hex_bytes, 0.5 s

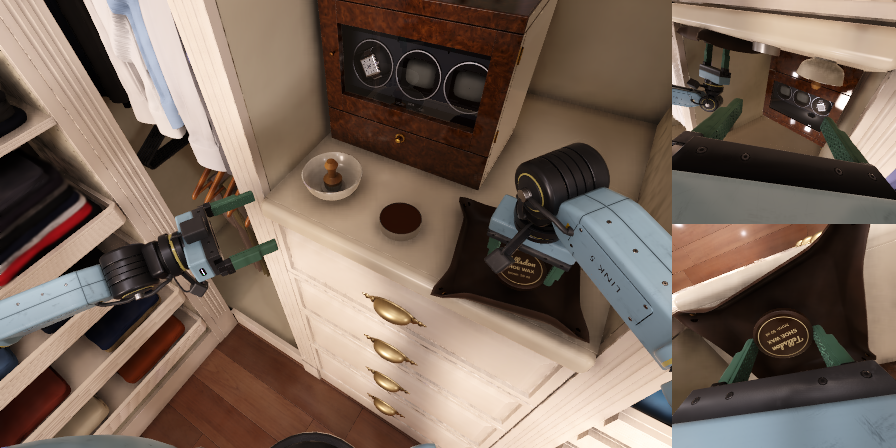R 249 525 339, 12 98 13, -79 1 61, 77. L -166 487 419, 90 0 43, -43 0 90, 110. Camera 569, -6 77 64, 100 7 0

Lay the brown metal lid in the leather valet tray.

82C8159108008008003238007FF80080080080000A
